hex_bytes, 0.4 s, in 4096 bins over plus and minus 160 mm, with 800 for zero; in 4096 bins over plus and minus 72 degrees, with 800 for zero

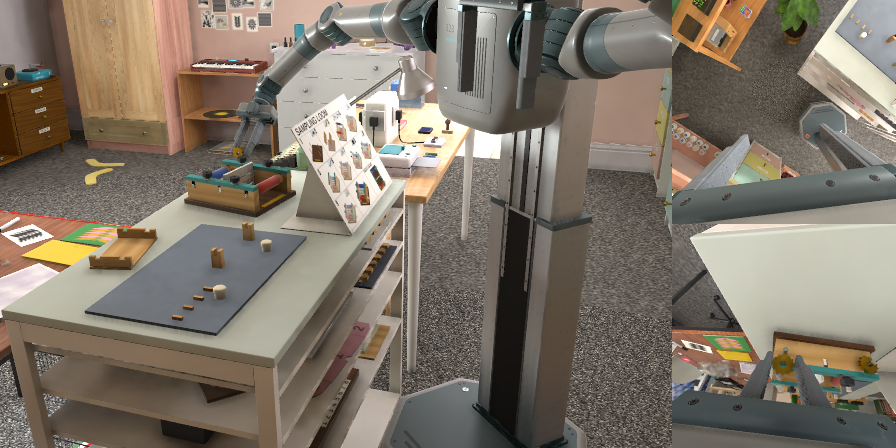R -314 600 2080, -34 71 -61, 87 0 -48, 40. L 227 202 992, 0 100 0, -44 0 90, 128. Base. Camera 698, -1 38 92, 100 2 0

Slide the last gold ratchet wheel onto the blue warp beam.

7EA80F8027FC7F6805C45800800800800800800000800800800
